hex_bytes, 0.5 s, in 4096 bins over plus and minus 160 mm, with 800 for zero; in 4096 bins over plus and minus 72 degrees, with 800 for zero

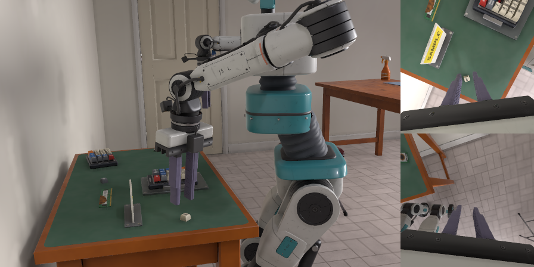R 16 269 1727, 0 100 0, 24 0 97, 33. L -55 349 892, -9 99 10, 73 0 68, 31. Base. Camera 1181, -1 22 98, 100 4 0

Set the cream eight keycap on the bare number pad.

800800800800800800BDF7AC7BB84381E814731C1F800800800
